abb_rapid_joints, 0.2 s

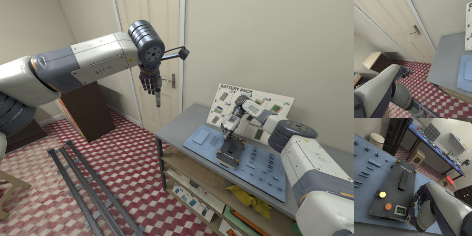R joints 78 44 -81 33 114 -105 -125, 572 -442 40, 1 0 -100, -43 90 0, 7, tips 17 31 106, 18 63 108, 6 43 74, -10 40 66, -21 40 59. L joints 112 11 -83 81 -106 92 -110, 589 -40 341, 0 0 -100, -100 0 0, 96, tips 15 12 123, 21 -106 124, 4 -106 125, -13 -107 122, -28 -104 102. Torso joints 679. Base. Camera 135 -20 557, 79 -18 -58, -23 -97 0
T_ROB_R: MoveAbsJ [77.5,44.0,-80.5,32.9,114.4,-105.0,-125.2], vmax, fine, tool0;
T_ROB_R: g_MoveTo 7.4;
T_ROB_R: Set_thumb [17.4,30.8,106.4];
T_ROB_R: Set_index [18.1,63.0,108.0];
T_ROB_R: Set_middle [6.4,43.4,74.2];
T_ROB_R: Set_ring [-9.8,40.4,66.1];
T_ROB_R: Set_little [-21.0,39.5,59.3];
T_ROB_L: MoveAbsJ [111.6,10.7,-83.1,81.5,-105.5,91.5,-110.4], vmax, fine, tool0;
T_ROB_L: g_MoveTo 96.0;
T_ROB_L: Set_thumb [15.0,12.0,123.1];
T_ROB_L: Set_index [21.1,-105.7,124.2];
T_ROB_L: Set_middle [4.0,-106.2,125.3];
T_ROB_L: Set_ring [-12.6,-106.9,121.5];
T_ROB_L: Set_little [-28.2,-104.4,102.2];
Set_torso [678.7];
Set_base [0.0,0.0,0.0];

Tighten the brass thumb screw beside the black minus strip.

T_ROB_R: MoveAbsJ [77.5,44.0,-80.5,33.0,114.3,-105.0,-125.0], vmax, fine, tool0;
T_ROB_R: g_MoveTo 7.7;
T_ROB_R: Set_thumb [16.9,30.2,106.2];
T_ROB_R: Set_index [17.4,62.2,108.0];
T_ROB_R: Set_middle [6.3,43.4,74.4];
T_ROB_R: Set_ring [-9.8,40.4,65.4];
T_ROB_R: Set_little [-21.2,39.5,59.1];
